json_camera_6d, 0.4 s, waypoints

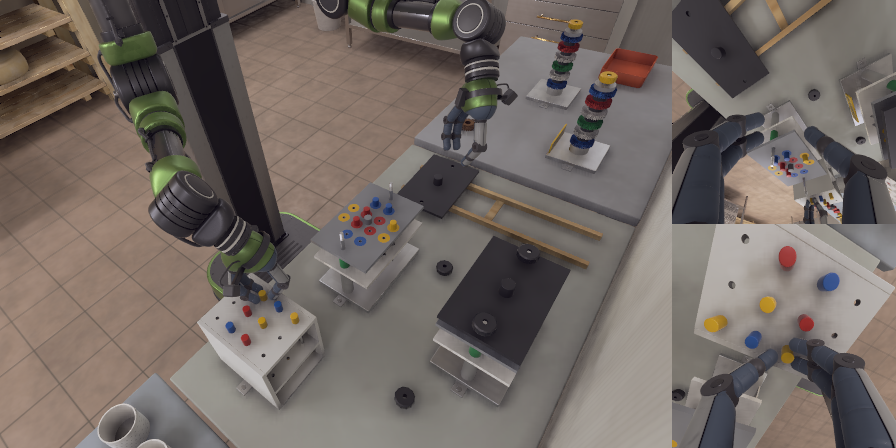R -131 125 764, 9 68 73, -99 -3 16, 12, tips 0 -15 146, 12 14 147, -12 14 147. L 251 -148 855, -11 74 66, 25 66 -71, 43, tips 0 31 145, 12 -29 147, -12 -29 146. Base. Camera 800, -9 -68 -73
{"right": {"position": [-0.131, 0.125, 0.764], "rotation": [-0.131, 0.735, -0.666, -0.987, -0.034, 0.157], "gripper": 0.012, "thumb": [0.000, -0.015, 0.146], "index": [0.012, 0.014, 0.147], "middle": [-0.012, 0.014, 0.147]}, "left": {"position": [0.251, -0.148, 0.855], "rotation": [0.963, -0.086, 0.254, 0.245, 0.664, -0.706], "gripper": 0.043, "thumb": [0.000, 0.031, 0.145], "index": [0.012, -0.029, 0.147], "middle": [-0.012, -0.029, 0.146]}, "base": [0.000, 0.000, 0.000]}

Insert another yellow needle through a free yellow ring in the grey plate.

{"right": {"position": [-0.133, 0.112, 0.749], "rotation": [-0.131, 0.735, -0.666, -0.987, -0.033, 0.157], "gripper": 0.000, "thumb": [0.000, -0.009, 0.146], "index": [0.012, 0.008, 0.147], "middle": [-0.012, 0.008, 0.147]}, "left": {"position": [0.251, -0.148, 0.855], "rotation": [0.963, -0.085, 0.254, 0.245, 0.664, -0.707], "gripper": 0.044, "thumb": [0.000, 0.031, 0.145], "index": [0.012, -0.030, 0.147], "middle": [-0.012, -0.029, 0.146]}, "base": [0.000, 0.000, 0.000]}
